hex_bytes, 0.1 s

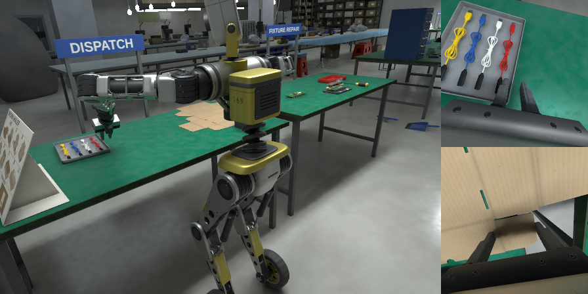R 217 537 1771, 0 100 0, 76 0 65, 83. L -566 483 1292, -34 82 47, 81 0 59, 24. Base. Camera 552, -2 40 92, 100 4 0

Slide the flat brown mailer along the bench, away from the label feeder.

8607C17FB7F07FC7C842F800800800800800800C937FF7FF7FC
